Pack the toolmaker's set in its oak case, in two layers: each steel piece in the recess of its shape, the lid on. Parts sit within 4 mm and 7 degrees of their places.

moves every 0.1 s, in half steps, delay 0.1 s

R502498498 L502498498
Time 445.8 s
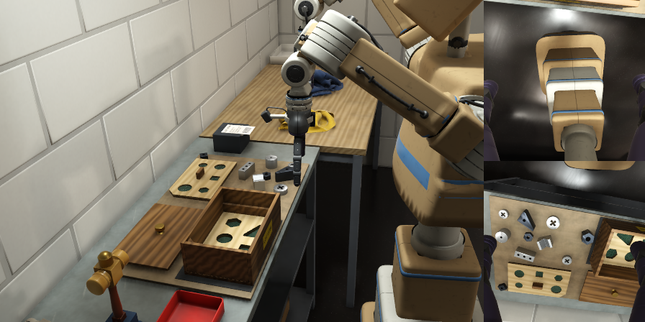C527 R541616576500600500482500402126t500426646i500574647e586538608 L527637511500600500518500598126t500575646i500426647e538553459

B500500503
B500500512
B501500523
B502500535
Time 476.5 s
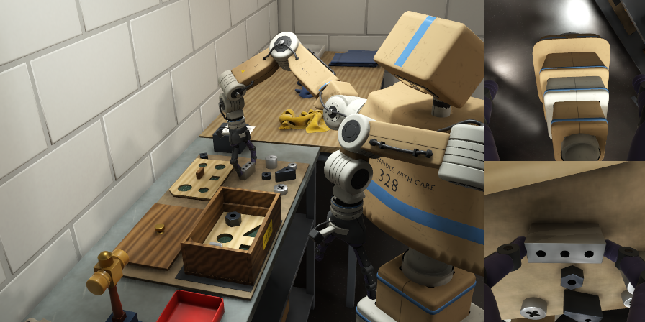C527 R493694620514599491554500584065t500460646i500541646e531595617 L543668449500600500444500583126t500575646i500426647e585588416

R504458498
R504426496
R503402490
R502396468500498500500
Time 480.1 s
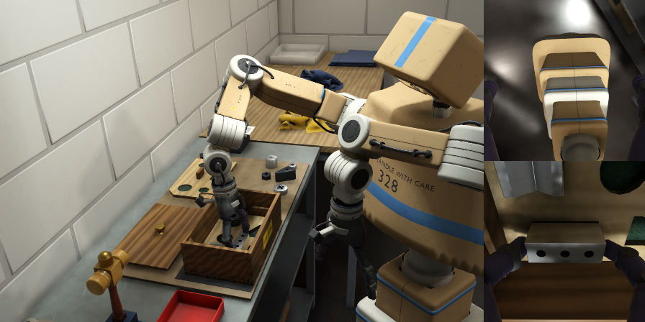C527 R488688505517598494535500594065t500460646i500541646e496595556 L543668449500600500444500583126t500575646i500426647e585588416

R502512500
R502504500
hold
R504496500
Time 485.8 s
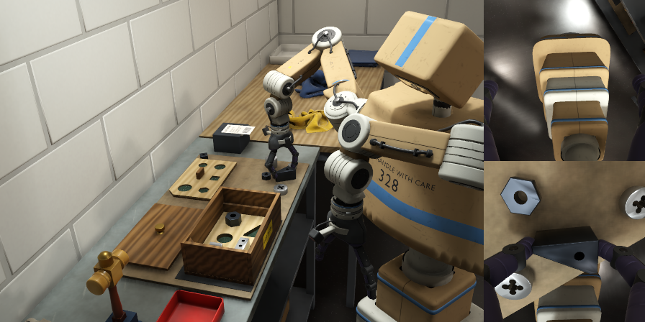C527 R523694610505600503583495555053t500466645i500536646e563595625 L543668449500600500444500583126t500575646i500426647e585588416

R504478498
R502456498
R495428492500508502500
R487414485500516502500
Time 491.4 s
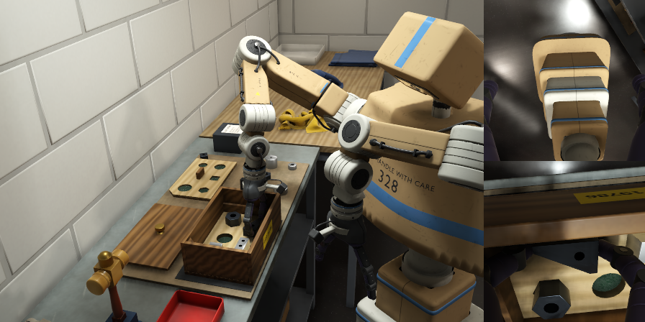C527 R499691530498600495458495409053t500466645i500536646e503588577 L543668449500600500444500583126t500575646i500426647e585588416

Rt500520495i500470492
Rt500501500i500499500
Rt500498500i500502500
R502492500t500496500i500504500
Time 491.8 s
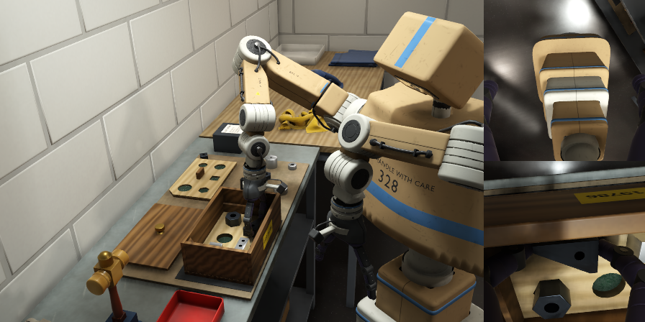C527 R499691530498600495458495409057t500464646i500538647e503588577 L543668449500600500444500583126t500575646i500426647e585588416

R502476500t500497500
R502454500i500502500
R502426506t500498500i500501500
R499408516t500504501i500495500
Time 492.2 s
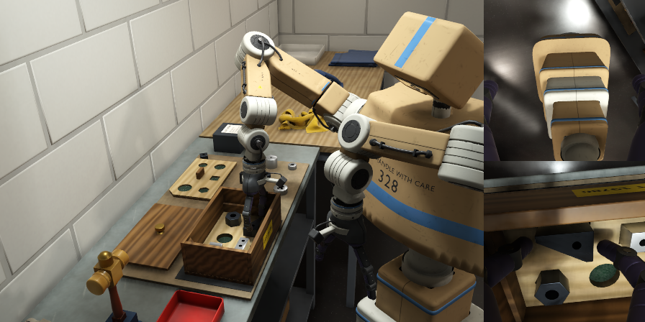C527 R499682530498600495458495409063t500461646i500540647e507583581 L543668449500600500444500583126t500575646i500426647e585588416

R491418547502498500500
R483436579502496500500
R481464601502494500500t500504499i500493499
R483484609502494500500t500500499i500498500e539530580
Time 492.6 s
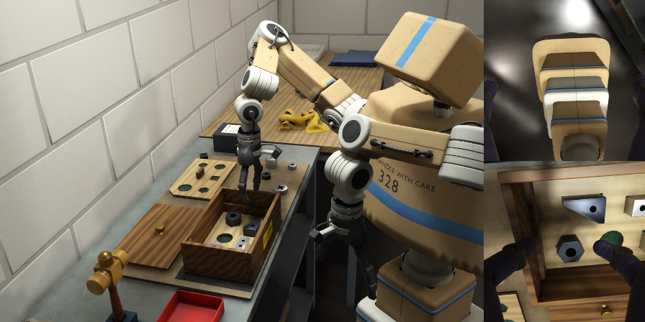C527 R496669544498600495460494408053t500465646i500535646e517584597 L543668449500600500444500583126t500575646i500426647e585588416

R487498611504492500500t500499500e546518565
R491504611506492500500e555502550
R497508612506492500500i500501500e565488538
R502508616504492500500e570476527
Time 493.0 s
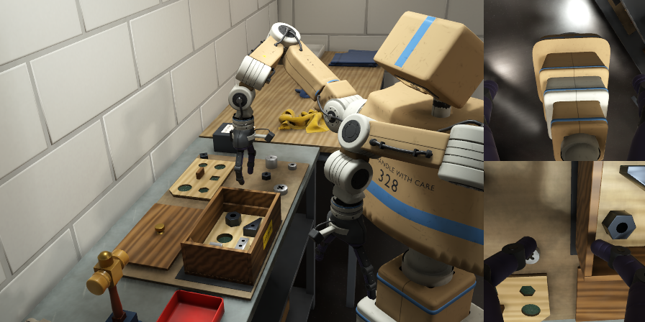C527 R493669564499600496465496407053t500465646i500534647e525587608 L543668449500600500444500583126t500575646i500426647e585588416

R508508616504494502500e566482524
R512508617504494502500e558494524
R517508613504492500500
R523508613504492500500
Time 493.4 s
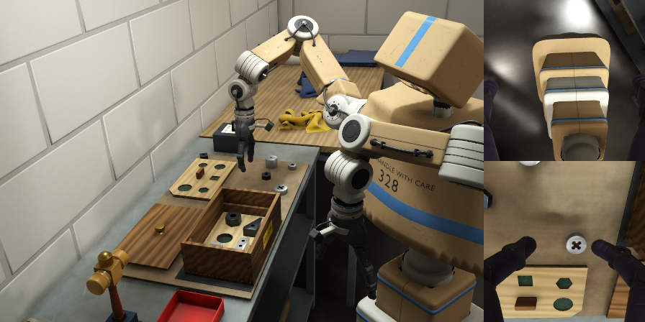C527 R495672591499600496470496405053t500464646i500534646e543584616 L543668449500600500444500583126t500575646i500426647e585588416

R531508610506492500500e549506519
R539508610506492500500
R545510605504492500500
R551510603504492500500
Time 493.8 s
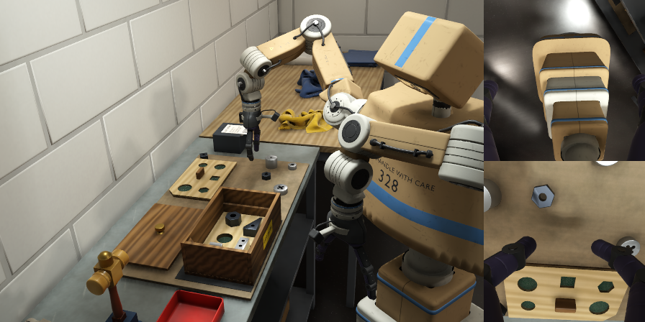C527 R502674613500600498476498403053t500464646i500534646e554585619 L543668449500600500444500583126t500575646i500426647e585588416

R556512596504492500500
R556514587504492500500
R546516565504494500500
R533516542504496500500
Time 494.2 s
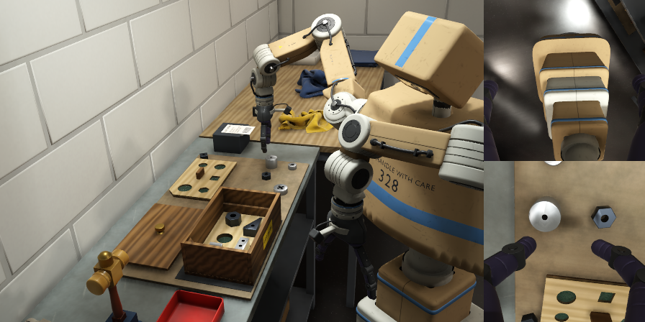C527 R513678631500600499481499402053t500464646i500534646e562585620 L543668449500600500444500583126t500575646i500426647e585588416

R517510519
R506502506
hold
hold
R502512498
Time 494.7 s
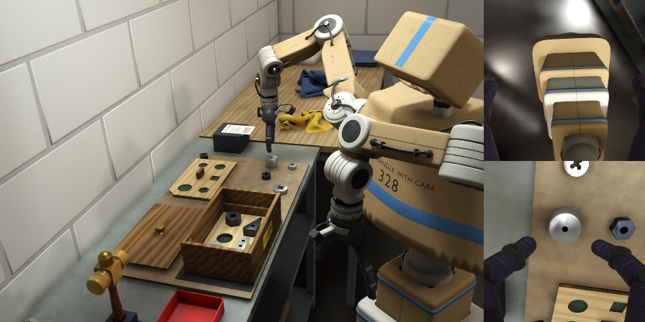C527 R515680634500600500482500402053t500464646i500534646e563586620 L543668449500600500444500583126t500575646i500426647e585588416

R502528498
R502546498
R502552498
R502544498
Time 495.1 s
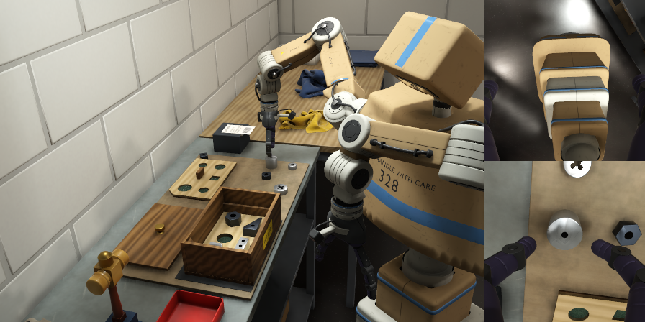C527 R515687634500600500482500402053t500464646i500534646e561590623 L543668449500600500444500583126t500575646i500426647e585588416

R502530500t500506500i500494500
R504514500t500512500i500488500
Rt500512500i500488500
Rt500505499i500493499
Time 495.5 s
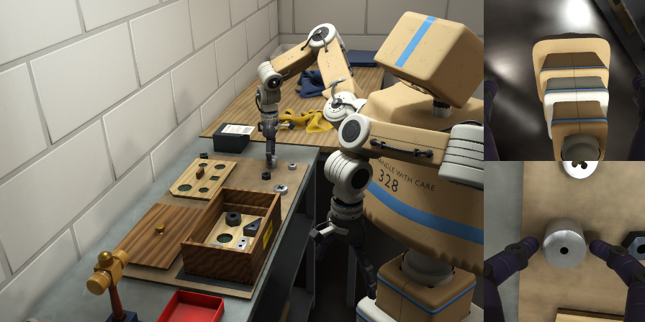C527 R514693634500600500482500402044t500469646i500530647e560593624 L543668449500600500444500583126t500575646i500426647e585588416

R502498500t500515494i500477492
Rt500528487i500460480
Rt500535482i500452471
R502496498t500534483i500453472
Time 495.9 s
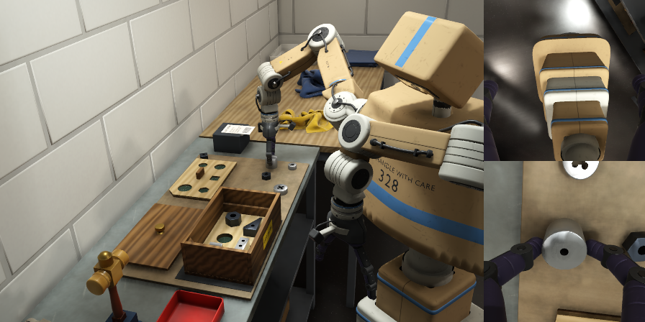C527 R515694634500600500482500402035t500474645i500526646e560593624 L543668449500600500444500583126t500575646i500426647e585588416

Rt500535483i500451471
hold
Rt500534484
R504486500
R504468500
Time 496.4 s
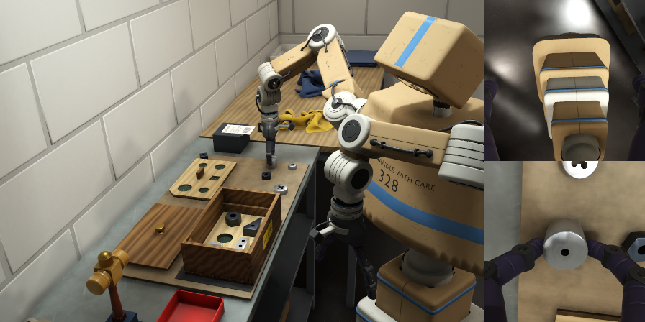C527 R514694634500600500482500402035t500475645i500526646e560593624 L543668449500600500444500583126t500575646i500426647e585588416

R500442494
R495414486500498500500
R486408467500496500500
R474420440500494500500
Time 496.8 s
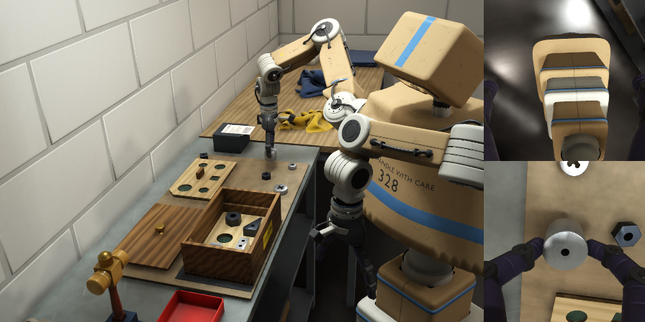C527 R514681632500600500483500401035t500475645i500526646e562585620 L543668449500600500444500583126t500575646i500426647e585588416

R465440418498492500500
R460460406498490500500
R457474401498490500500
R459482396498490500500
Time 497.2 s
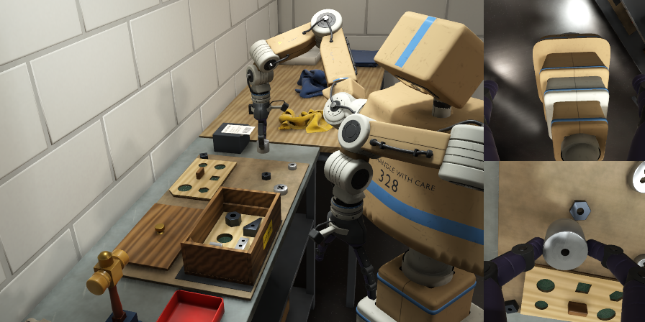C527 R506670617500600501488501401035t500475645i500526646e559581617 L543668449500600500444500583126t500575646i500426647e585588416

R461484396498490500500
R461484394498488500500
R463484392498488500500
R465484394498490502500
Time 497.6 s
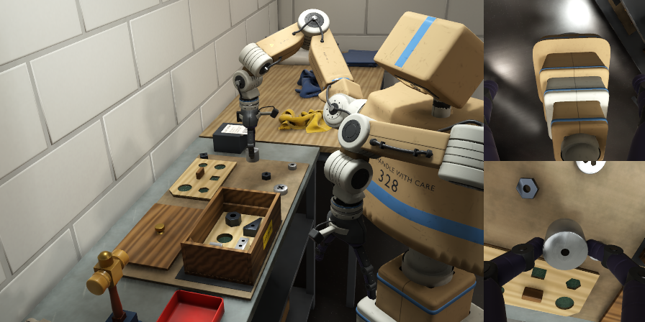C527 R496667593501600501497501400035t500475645i500526646e543579612 L543668449500600500444500583126t500575646i500426647e585588416

R465482396498490502500
R467482392498490502500
R469482392498490500500
R471482392498488500500
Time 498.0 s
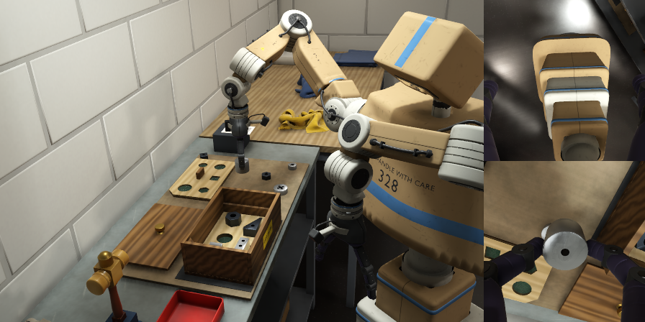C527 R489665571500600501504501400035t500475645i500526646e529576601 L543668449500600500444500583126t500575646i500426647e585588416

R471482392498488502500
R473480390498488502500e441498426
R475484391498490502500e437514432
R477488391498490500500e443514424
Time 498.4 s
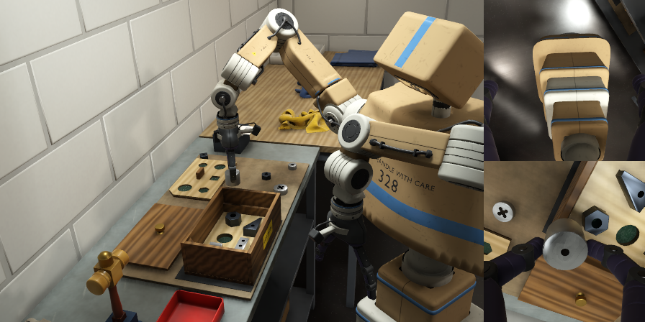C527 R483662548500600501512501401035t500475645i500526646e517575585 L543668449500600500444500583126t500575646i500426647e585588416

R479504391498488500500e446520417
R483524397498490502500e445534421
R487552421498492502500e446550441
R493578454e450560465
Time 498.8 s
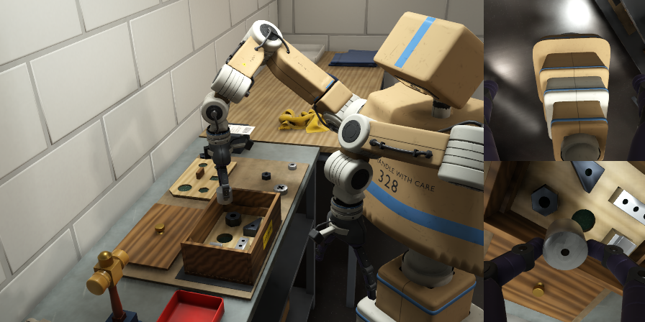C527 R478666526501600501519501402035t500475645i500526646e506581569 L543668449500600500444500583126t500575646i500426647e585588416

R499584482
R500566496
R502538500
hold
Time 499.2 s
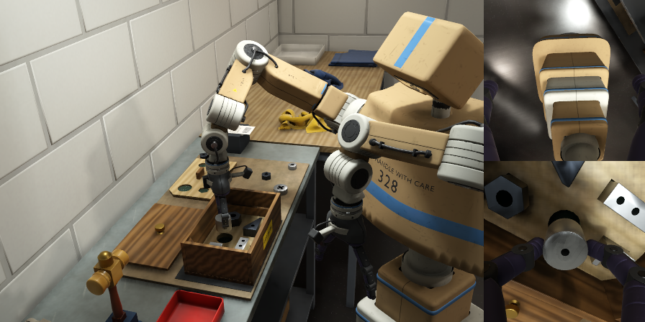C527 R477682522501600501520501402035t500475645i500526646e500590567 L543668449500600500444500583126t500575646i500426647e585588416

hold
R502494500
hold
R502502502
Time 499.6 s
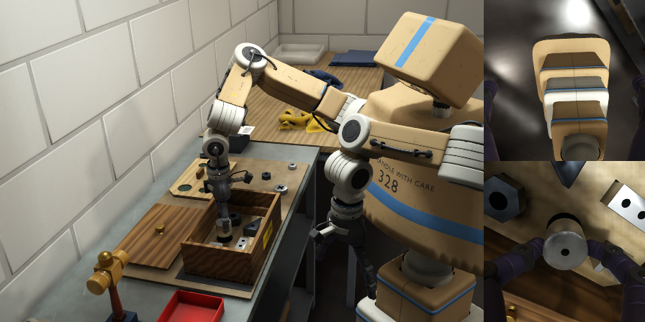C527 R477684522500600501520501402035t500475645i500526646e500590567 L543668449500600500444500583126t500575646i500426647e585588416

R502512502
R502520500
R502520500
R502516500
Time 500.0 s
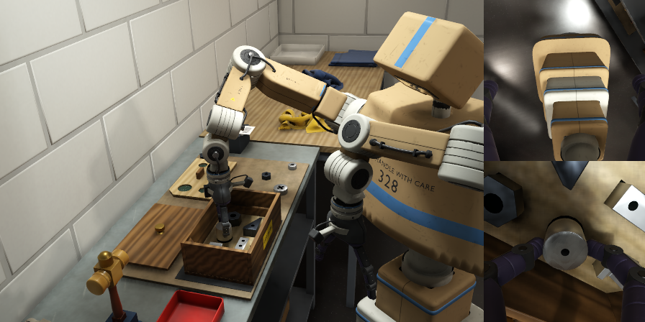C527 R477688523500600501520501402035t500475645i500526646e498592566 L543668449500600500444500583126t500575646i500426647e585588416

R504516500
R504512500
hold
hold
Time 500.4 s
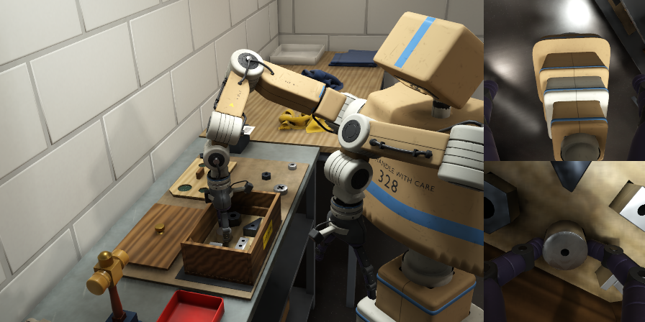C527 R477691523500600500520500402035t500475645i500526646e498594566 L543668449500600500444500583126t500575646i500426647e585588416

hold
Rt500518494i500472489
Rt500501500i500499500
Rt500498500i500502500
R502494500t500497500i500504500
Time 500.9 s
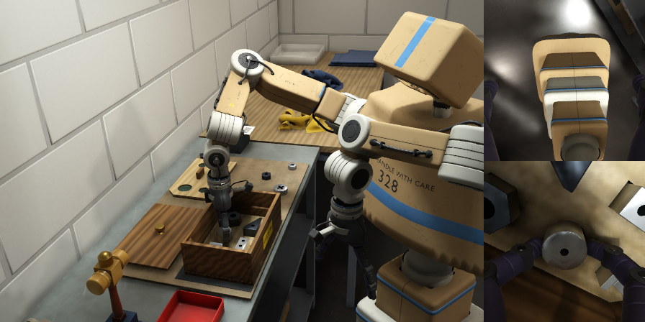C527 R477691523500600500520500402037t500473646i500527646e498594566 L543668449500600500444500583126t500575646i500426647e585588416

R502476500
R502452500
R502424506500498500500
R499404516500494500500t500504501i500495501
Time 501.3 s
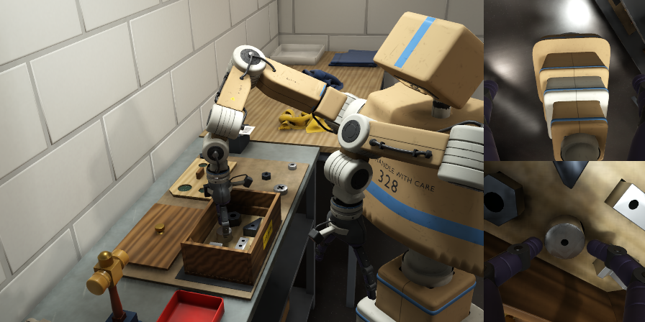C527 R477682523500600500521500402043t500471645i500530646e500589568 L543668449500600500444500583126t500575646i500426647e585588416

R491410547500484500500i500491501
R483436579500474500500i500496500
R477464602500468500500t500505500i500494500
R475486608502466500500t500505499i500493498
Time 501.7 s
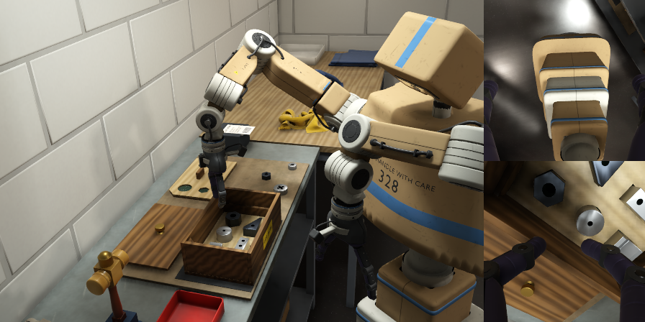C527 R473668538500600499537499407032t500475646i500524647e507583580 L543668449500600500444500583126t500575646i500426647e585588416

R475498610502466500500t500516495i500477492
R475502610502464500500t500507498i500491497e521502545
R475504610502464502500t500516494i500480491e522494533
R473502612504464502500t500493503i500511505e520496527
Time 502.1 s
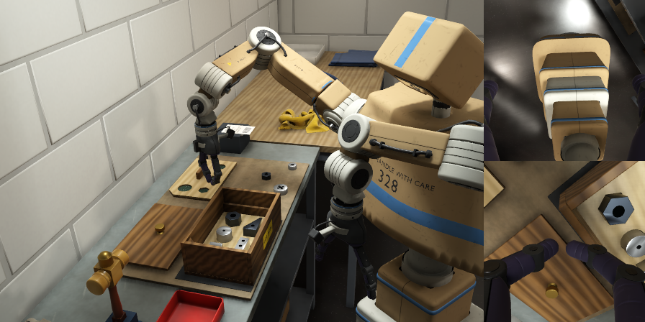C527 R468669560501600499559499419005t500487643i500508642e512584591 L543668449500600500444500583126t500575646i500426647e585588416

R473502614504466502500i500512505e512504523
R474504616502464502500e507508518
R475504612502464502500e501510510
R473504614502464502500
